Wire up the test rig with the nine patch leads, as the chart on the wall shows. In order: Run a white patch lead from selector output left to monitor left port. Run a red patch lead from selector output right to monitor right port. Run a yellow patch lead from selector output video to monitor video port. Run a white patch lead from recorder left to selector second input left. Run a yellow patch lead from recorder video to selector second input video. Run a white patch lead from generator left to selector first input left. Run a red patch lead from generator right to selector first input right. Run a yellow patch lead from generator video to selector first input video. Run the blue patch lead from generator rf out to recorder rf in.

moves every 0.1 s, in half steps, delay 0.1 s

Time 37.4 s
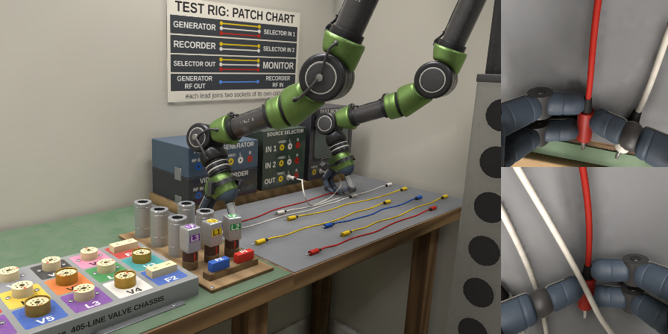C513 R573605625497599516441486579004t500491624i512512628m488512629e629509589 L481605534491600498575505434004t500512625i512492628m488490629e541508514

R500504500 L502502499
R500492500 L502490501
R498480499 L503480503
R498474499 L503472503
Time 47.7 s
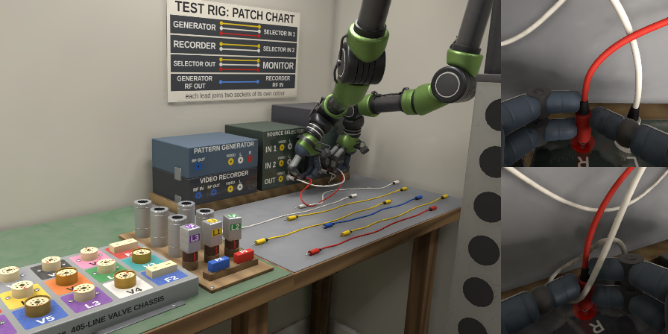C513 R572591648456587479440454434004t500489628i512510630m488511630e642512585 L543592622489599509421497438004t500511628i512490630m488489630e567499549

R493498504497500497500 L495498506t500481486
R488496510494500495500 L489498512499502498500
R484496517 L484496517
R480496523 L480496523
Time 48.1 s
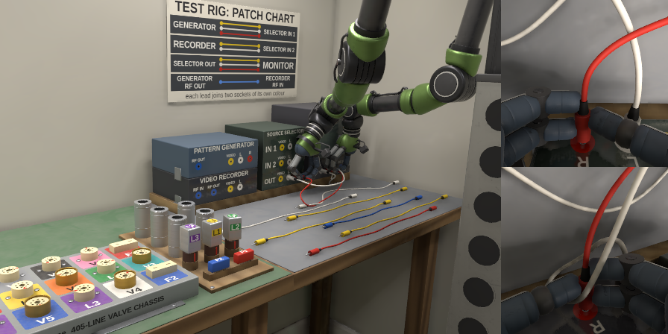C513 R572591648457588477439454435004t500490627i512510630m488511630e640511588 L543592622489599509421497439004t500510627i512490630m488489630e567498551

R477496526 L479496525
R476496524 L479496525
R481498519 L483498520
R485496513 L488498514
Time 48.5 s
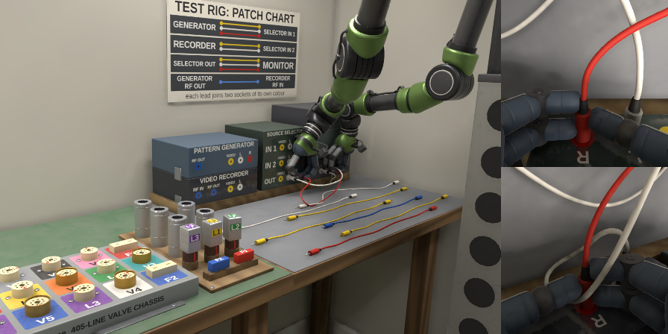C513 R571592649458588477439454436004t500490627i512510630m488511630e638511590 L542592623490599508421497439004t500510627i512490630m488489630e566496554

R493496504 L496498507
R498496499 L500498500
R502498493 L505498494
R504498493 L506498494
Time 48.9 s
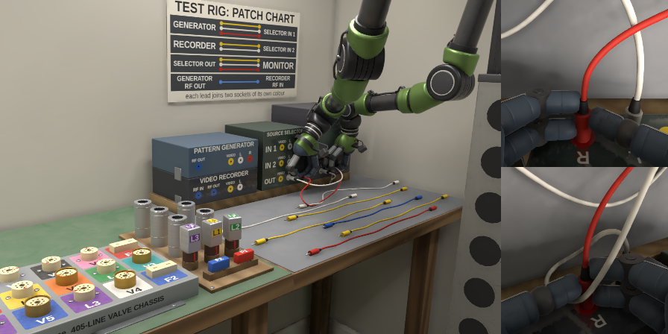C513 R571592649458588477439454435004t500490627i512510630m488511630e640511588 L542592623489599509421497439004t500510627i512490630m488489630e567498552

L506498494
hold
hold
hold
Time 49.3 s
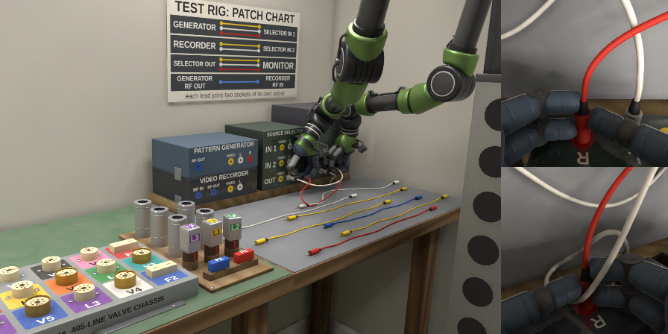C513 R571592649457588477439454435004t500490627i512510630m488511630e640511588 L542592623490599509421498439004t500510627i512490630m488489630e567499550

Rt500516488i500487491m500486491 Lt500483488i500514492m500515492
Rt500505495i500497496m500496496 Lt500492495i500506496m500507496
Rt500490501i500510500m500509500 Lt500504501i500496500m500497500
Rt500485502i500514501m500513501 Lt500508502i500493501m500494501
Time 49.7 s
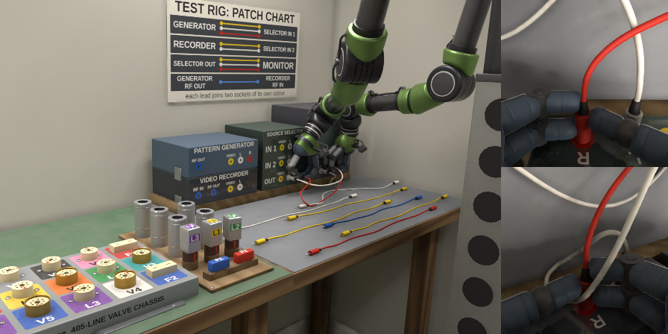C513 R571591649457588477439454435006t500489627i512511629m488512630e640511588 L542592623490599509421498439005t500511628i512490630m488489630e567499550

Rt500484503i500515501m500514501 Lt500508502i500492500m500493500
Rt500491502i500508501m500508501 Lt500506502
R501498498t500497501m500503500 Lt500504501i500498500m500498500
R499498498 Lt500503501
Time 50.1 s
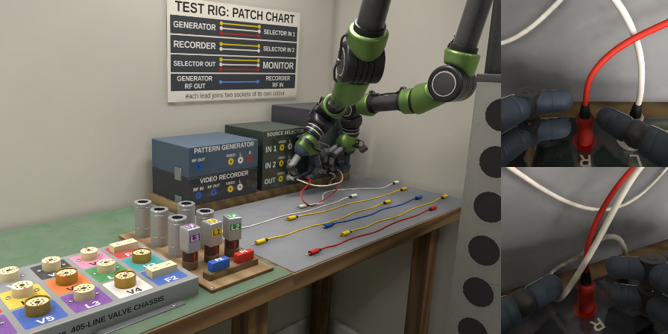C513 R572591648458588477439454435034t500474630i512525630m488525631e640511587 L543591622490599509421497439019t500518629i512482630m488482630e567499550

R504492499t500501500 L500492494m500501500
R511480496 L505480490
R522470495 L510468484
R525464494 L514460483t500499500
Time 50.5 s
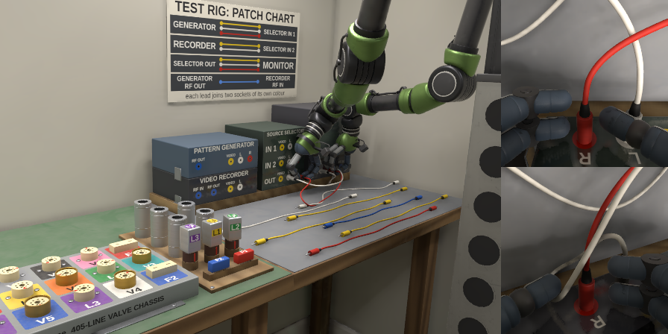C513 R573591649458588477439454435034t500474630i512525631m488525631e641512587 L543591622490599509421497439020t500520630i512482630m488482630e567500549

R531452486 L520446477
R536430474 L529428466
R534428469 L531428465t500499500
R524448476 L521450473
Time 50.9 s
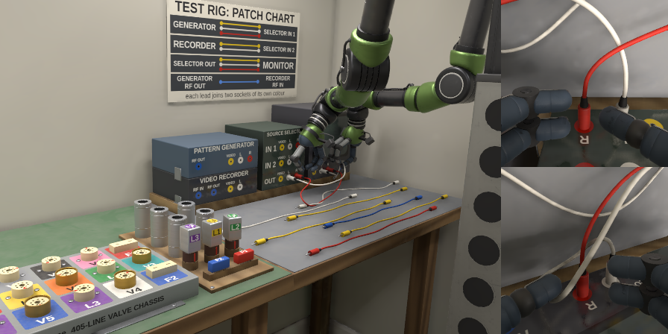C513 R578581646457588477439454435033t500474630i512525631m488525631e647513581 L547581618490599509421497439019t500519630i512482630m488483630e569505538

R510476486 L510476486
hold
hold
hold
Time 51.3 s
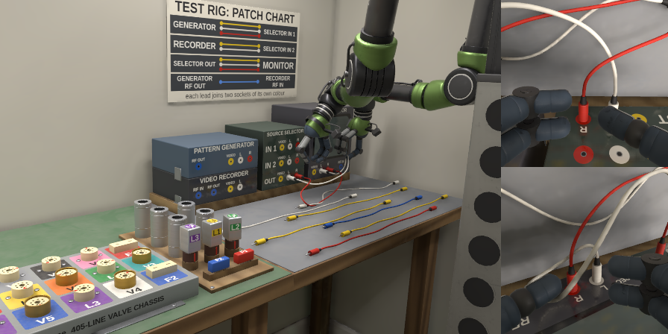C513 R580577644457588477439454435033t500474630i512525631m488525631e648513579 L549576616490599509421498439019t500519630i512482630m488483630e570506536

hold
hold
L499498496
R503496497
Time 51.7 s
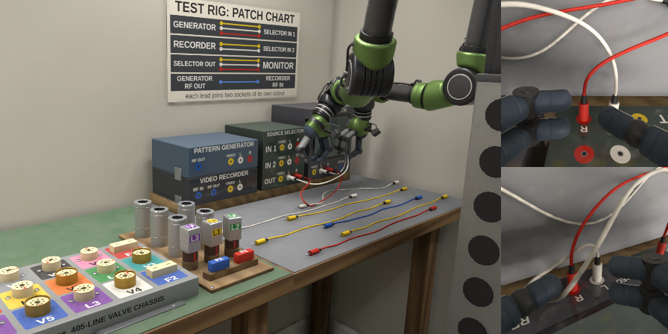C513 R580577644458588477439454435033t500474630i512525631m488525631e648513579 L549576616490599509421497439019t500519630i512482630m488483630e570506536

R501498498 L497500497
R501498498
hold
hold
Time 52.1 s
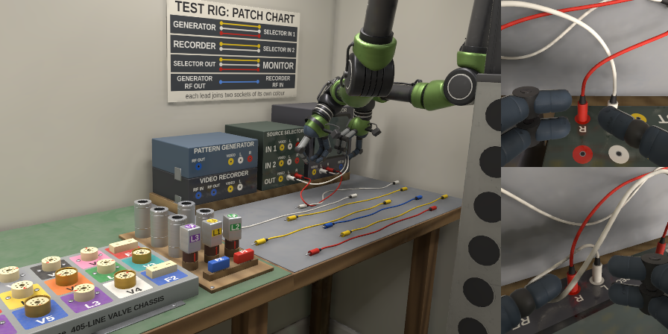C513 R580577644458588477439454435033t500474630i512525631m488525631e648513579 L549576616490599509421497439019t500519630i512482630m488483630e570506536

R527500494501522496500t500504500i500496500m500496500 L495500464508478500500
R554502492500544492500t500505500i500495500m500495500 L489502430518456499500
R574502490500560487500t500505500i500495500m500495500 L483506403529442498500
R578502489500566485500t500504500i500495500m500495500 L482504395535438498500
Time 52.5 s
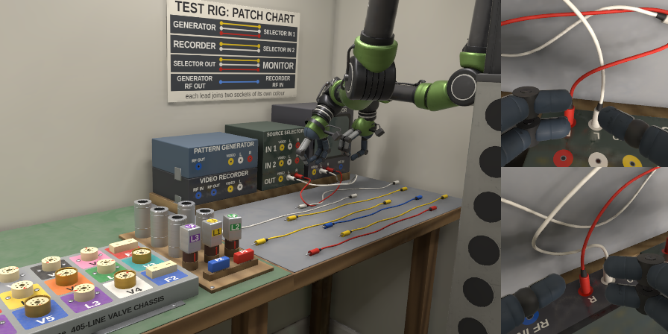C513 R587577644457589485427456448025t500479630i512521631m488521630e652513575 L547577608488598515434504425019t500519630i512482630m488483630e569509526

R579504486500568485500t500505498i500496499m500496499 L480506395534436496500
R578506489498568486500t500502500i500497500m500498500 L481508397532436494500
R579512490498570486500t500505498i500496499m500497499 L478514400524434490500
R577516493497572484500t500499501i500500501m500500501 L477518405519432488500
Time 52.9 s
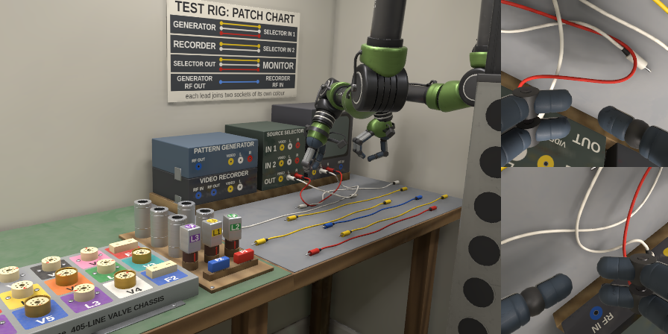C513 R599578642461592499411461477018t500482629i512517630m488517630e655513570 L544578593483595527461519410019t500519630i512482630m488483630e569513511

R577522493499572484500 L476524409515432487500
R575528492499572484500t500498501 L475528413510432486500
R573532492499572484500 L473532418506432486500
R569536493500574485500 L472536423504432484500
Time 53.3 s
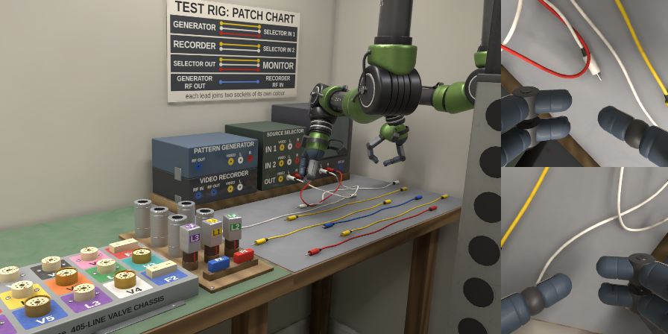C513 R613583642473595514407471521018t500482629i512517631m488517631e658512566 L539583576479594527505529404019t500519630i512482630m488483630e571513495

R567538494498574486500 L471538425501432483500
R567538494498574486500 L471538427499432484500
R565538495497572484500 L471540425497430482500
R563536495499568484500 L473538431497434484500
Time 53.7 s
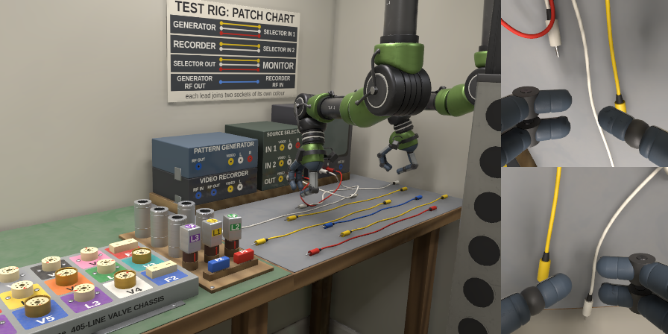C513 R624589641488597521422478558018t500482629i512517631m488517631e657512565 L534589564479596519544527414019t500519630i512482630m488483630e574513492

R545526497499550490500 L480526450496452489500
hold
hold
hold
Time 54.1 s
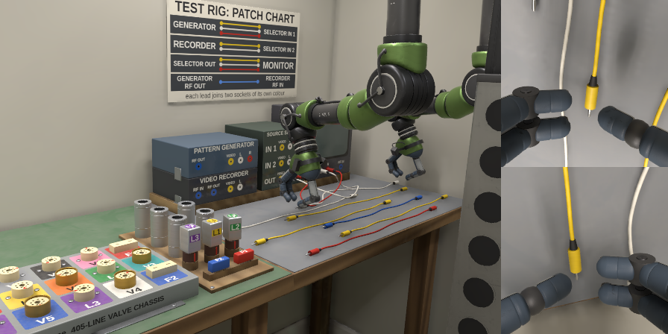C513 R630592641498598522435482574018t500482629i512517631m488517631e656513566 L532593558481597514562523425019t500519630i512482630m488483630e575513492

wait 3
L500500500
R500500500
hold
L500500500
hold
hold
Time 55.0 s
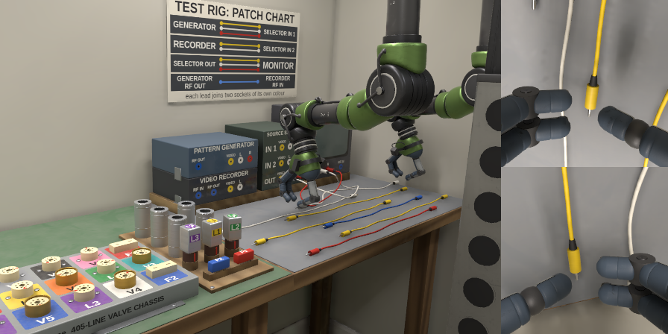C513 R630593641498598522435482574018t500482629i512517631m488517631e656513566 L531593558481597513562523425019t500519630i512482630m488483630e575513493

hold
R504512499493500496500 L499510498494500495500
R504524499486502494500 L498524499489500491500
R504536499479502492500 L496534499483500486500
R502538499479502492500 L496538499481500487500
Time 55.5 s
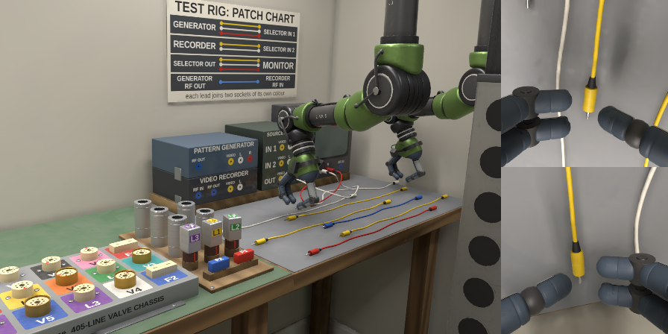C513 R631596641500599516435488575018t500482629i512517631m488517631e654513571 L531596558485598509563516424019t500519630i512482630m488483630e572513497

R502540499484502495500 L496538499484500488500
R502540499 L499538498487500491500
R503538497 L501538498
R503534497 L501534498
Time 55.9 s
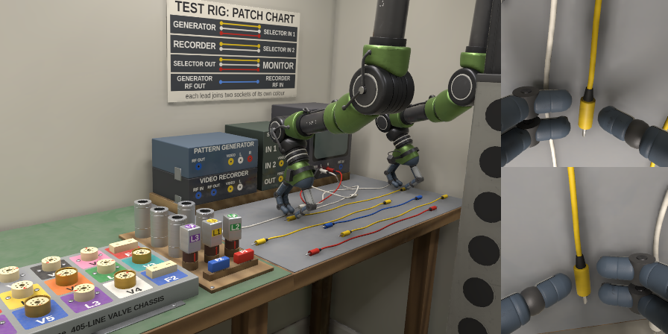C513 R631603641503600509436495577018t500482629i512517631m488517631e651513577 L531603558491600500564506423019t500519630i512482630m488483630e568513504

R501524498 L501524498
hold
Rt500498503i500499500 L499514502500498500500
Lt500503504
